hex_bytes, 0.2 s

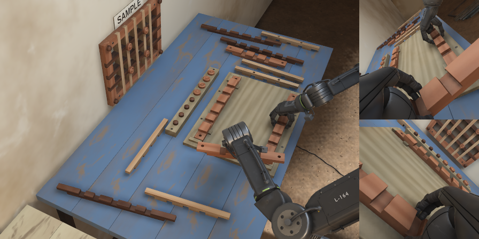R 391 1069 1049, 0 100 -1, -90 0 45, 33, tips 13 16 105, 21 62 106, 5 62 106, -8 35 47, -18 35 43. L 208 996 845, 3 100 -1, -20 -1 -98, 30, tips 13 -18 104, 20 -60 105, 5 -60 105, -9 -36 47, -18 -35 43. Base. Camera 1102, 1 71 71, 100 -1 0

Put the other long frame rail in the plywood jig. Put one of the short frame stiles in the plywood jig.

7C88616A08088017577E48007CD7FF80084280080183580080180680C80080080072A60E84D7E784C99ECFD800800800800800800800800800800800800800800800800800800
